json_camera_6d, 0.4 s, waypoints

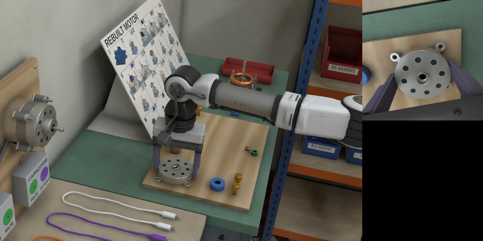R -12 111 1160, -8 84 53, -98 -16 11, 81. Camera 737, 8 -85 -53
{"arm": {"position": [-0.012, 0.111, 1.160], "rotation": [-0.181, 0.510, -0.841, -0.980, -0.162, 0.113], "gripper": 0.081}}

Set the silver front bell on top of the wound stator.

{"arm": {"position": [0.003, 0.047, 1.132], "rotation": [-0.184, 0.510, -0.840, -0.980, -0.166, 0.114], "gripper": 0.071}}
